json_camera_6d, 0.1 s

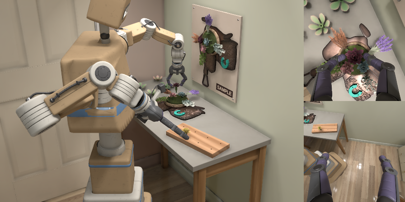R 57 82 1186, 57 48 67, 58 34 -74, 126, tips 0 -74 146, 0 74 147. L 149 -101 2284, 2 74 68, 100 -5 3, 44, tips 0 31 146, 0 -30 146. Base. Camera 983, -3 -91 -42
{"right": {"position": [0.057, 0.082, 1.186], "rotation": [0.582, -0.808, 0.093, 0.584, 0.336, -0.739], "gripper": 0.126, "thumb": [0.000, -0.074, 0.146], "index": [0.000, 0.074, 0.147]}, "left": {"position": [0.149, -0.101, 2.284], "rotation": [-0.063, -0.675, 0.735, 0.998, -0.055, 0.035], "gripper": 0.044, "thumb": [0.000, 0.031, 0.146], "index": [0.000, -0.030, 0.146]}, "base": [0.000, 0.000, 0.000]}

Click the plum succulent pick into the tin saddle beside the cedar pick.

{"right": {"position": [0.057, 0.082, 1.186], "rotation": [0.582, -0.808, 0.092, 0.584, 0.336, -0.739], "gripper": 0.126, "thumb": [0.000, -0.074, 0.146], "index": [0.000, 0.074, 0.147]}, "left": {"position": [0.149, -0.096, 2.286], "rotation": [-0.066, -0.675, 0.735, 0.998, -0.056, 0.039], "gripper": 0.030, "thumb": [0.000, 0.008, 0.139], "index": [0.000, 0.002, 0.135]}, "base": [0.000, 0.000, 0.000]}
